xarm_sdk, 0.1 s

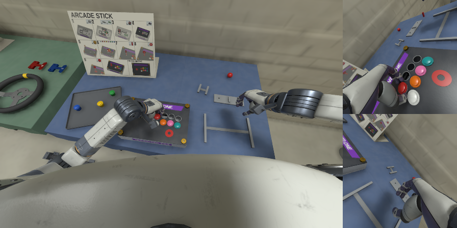R 384 -337 162, 0 0 -100, 99 15 0, 32, tips 15 23 124, 24 70 125, 6 71 125, -10 40 66, -21 39 59. L 412 57 76, 0 0 -100, -75 66 0, 32, tips 15 -24 124, 24 -71 125, 6 -72 125, -10 -43 56, -22 -42 50. Base. Head -3 62. Camera 115 -3 647, 47 -2 -88, -5 -100 0
right.set_servo_cartesian([383.8, -337.3, 162.1, -179.9, 0.0, 98.7])
right.set_gripper_position(286)
right.move_thumb(14.8, 23.1, 124.2)
right.move_index(24.0, 70.1, 124.9)
right.move_middle(6.1, 70.8, 125.3)
right.move_ring(-9.9, 40.1, 65.8)
right.move_little(-21.4, 38.7, 59.2)
left.set_servo_cartesian([411.7, 56.7, 75.7, -179.9, -0.2, -131.6])
left.set_gripper_position(285)
left.move_thumb(14.7, -24.1, 124.2)
left.move_index(23.7, -70.8, 125.5)
left.move_middle(6.3, -72.0, 125.0)
left.move_ring(-10.2, -43.4, 55.7)
left.move_little(-22.1, -42.1, 50.5)
base.move(0.0, 0.0, 0.0)
head.move(-2.9, 61.9)

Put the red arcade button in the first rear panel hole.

right.set_servo_cartesian([383.8, -337.0, 162.3, -179.9, 0.0, 98.7])
right.set_gripper_position(284)
right.move_thumb(14.9, 23.1, 124.2)
right.move_index(23.9, 70.2, 124.9)
right.move_middle(6.1, 70.4, 124.6)
right.move_ring(-10.0, 40.1, 65.9)
right.move_little(-21.1, 38.7, 59.3)
left.set_servo_cartesian([411.2, 56.9, 76.0, -179.9, -0.2, -131.6])
left.set_gripper_position(326)
left.move_thumb(15.0, -21.3, 124.5)
left.move_index(23.8, -72.5, 125.5)
left.move_middle(6.3, -72.1, 124.5)
left.move_ring(-10.3, -43.7, 55.6)
left.move_little(-21.5, -41.7, 50.9)
